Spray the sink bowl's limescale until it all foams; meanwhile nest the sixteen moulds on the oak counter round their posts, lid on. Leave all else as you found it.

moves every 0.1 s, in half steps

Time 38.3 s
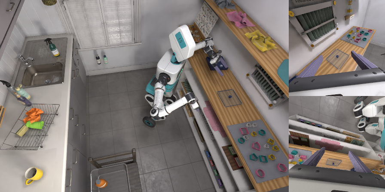C556 R629801432544586526462491592100e540788403 L707773510569555453444500417120e687763606

B544499484
B539500486
B533500488
B528500490
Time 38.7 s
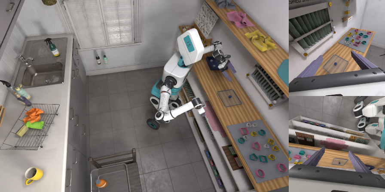C556 R638801421545586524466491594100e549788395 L719773496567555450440500420120e705763592

B522500492
B515500495
B509500497
hold
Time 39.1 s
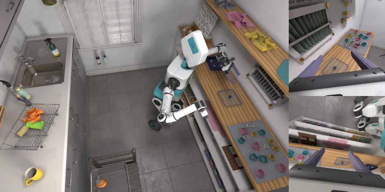C556 R643801415545586524468491594100e552788392 L726773488566555448439500421120e712763585

L500500502
L500500502
hold
hold
